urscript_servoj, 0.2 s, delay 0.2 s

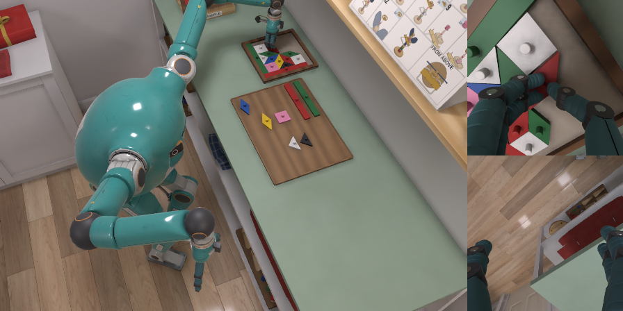R joints 37 124 8 91 -56 104 106, 407 -452 247, 0 0 -100, 0 100 0, 126, tips 0 -75 146, 12 74 147, -12 74 147. L joints 90 121 -84 81 -65 76 61, 353 671 40, 0 0 -100, 15 99 0, 2, tips 0 10 145, 12 -9 146, -12 -9 146. Torso joints 372. Base. Camera 620 -884 1443, -16 54 -82, 96 26 -1
servoj([0.6449, 2.1723, 0.1342, 1.5946, -0.9821, 1.8102, 1.8463]) # right
rq_move(0) # right
set_thumb([0.000, -0.075, 0.146]) # right
set_index([0.012, 0.074, 0.147]) # right
set_middle([-0.012, 0.074, 0.147]) # right
servoj([1.5689, 2.1106, -1.4722, 1.4050, -1.1338, 1.3306, 1.0565]) # left
rq_move(250) # left
set_thumb([0.000, 0.010, 0.145]) # left
set_index([0.012, -0.009, 0.146]) # left
set_middle([-0.012, -0.009, 0.146]) # left
set_torso([0.372])
set_base([0.000, 0.000, 0.0000])

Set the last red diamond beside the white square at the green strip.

servoj([0.6438, 2.1727, 0.1347, 1.5943, -0.9817, 1.8097, 1.8460]) # right
servoj([1.5601, 2.1134, -1.4836, 1.4196, -1.1288, 1.3075, 1.0591]) # left
rq_move(252) # left
set_index([0.012, -0.008, 0.146]) # left
set_base([0.000, 0.000, -0.0001])
